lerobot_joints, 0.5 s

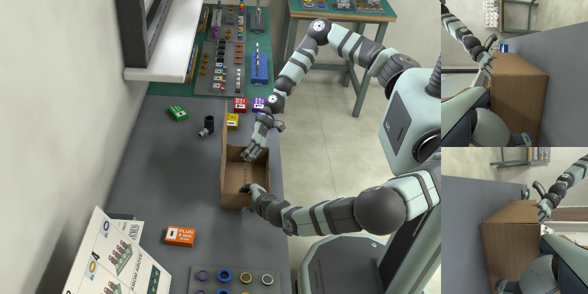R joints 105 44 40 107 -11 -2 -136, 527 -96 32, 59 20 -78, -8 98 19, 25, tips 13 21 104, 17 58 105, 4 58 105, -10 58 102. L joints 110 42 29 104 -19 -7 -133, 531 117 34, 59 -22 -78, 11 97 -20, 24, tips 13 -21 104, 17 -58 105, 4 -58 105, -10 -58 102. Torso joints 655. Base. Camera 585 909 936, 2 -76 -66, -100 -6 3
{"right_j1.pos": 104.7, "right_j2.pos": 44.4, "right_j3.pos": 39.6, "right_j4.pos": 106.9, "right_j5.pos": -10.7, "right_j6.pos": -2.3, "right_j7.pos": -135.7, "right_grip.pos": 31, "right_thumb_x.pos": 12.5, "right_thumb_y.pos": 20.7, "right_thumb_z.pos": 104.1, "right_index_x.pos": 17.4, "right_index_y.pos": 58.1, "right_index_z.pos": 105.0, "right_middle_x.pos": 3.5, "right_middle_y.pos": 58.2, "right_middle_z.pos": 105.0, "right_ring_x.pos": -10.2, "right_ring_y.pos": 58.1, "right_ring_z.pos": 101.9, "left_j1.pos": 110.1, "left_j2.pos": 41.9, "left_j3.pos": 28.9, "left_j4.pos": 104.4, "left_j5.pos": -19.0, "left_j6.pos": -7.4, "left_j7.pos": -133.5, "left_grip.pos": 30, "left_thumb_x.pos": 12.6, "left_thumb_y.pos": -20.6, "left_thumb_z.pos": 104.1, "left_index_x.pos": 17.4, "left_index_y.pos": -57.5, "left_index_z.pos": 105.2, "left_middle_x.pos": 3.8, "left_middle_y.pos": -57.7, "left_middle_z.pos": 105.0, "left_ring_x.pos": -10.3, "left_ring_y.pos": -58.2, "left_ring_z.pos": 102.5, "t1.pos": 654.6, "forward.pos": 0.0, "left.pos": 0.0, "turn_left.pos": 0.0}

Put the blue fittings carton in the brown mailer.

{"right_j1.pos": 115.1, "right_j2.pos": 44.3, "right_j3.pos": 39.9, "right_j4.pos": 113.6, "right_j5.pos": 0.9, "right_j6.pos": 0.9, "right_j7.pos": -124.1, "right_grip.pos": 31, "right_thumb_x.pos": 12.6, "right_thumb_y.pos": 20.6, "right_thumb_z.pos": 104.1, "right_index_x.pos": 17.8, "right_index_y.pos": 58.6, "right_index_z.pos": 105.0, "right_middle_x.pos": 3.6, "right_middle_y.pos": 58.1, "right_middle_z.pos": 105.1, "right_ring_x.pos": -10.2, "right_ring_y.pos": 58.2, "right_ring_z.pos": 101.9, "left_j1.pos": 120.1, "left_j2.pos": 42.0, "left_j3.pos": 29.0, "left_j4.pos": 111.1, "left_j5.pos": -8.1, "left_j6.pos": -4.9, "left_j7.pos": -124.4, "left_grip.pos": 31, "left_thumb_x.pos": 12.6, "left_thumb_y.pos": -20.4, "left_thumb_z.pos": 104.2, "left_index_x.pos": 17.4, "left_index_y.pos": -57.5, "left_index_z.pos": 105.0, "left_middle_x.pos": 3.8, "left_middle_y.pos": -57.2, "left_middle_z.pos": 104.9, "left_ring_x.pos": -10.2, "left_ring_y.pos": -58.2, "left_ring_z.pos": 102.4, "t1.pos": 654.0, "forward.pos": 0.1, "left.pos": 0.1, "turn_left.pos": 0.0}
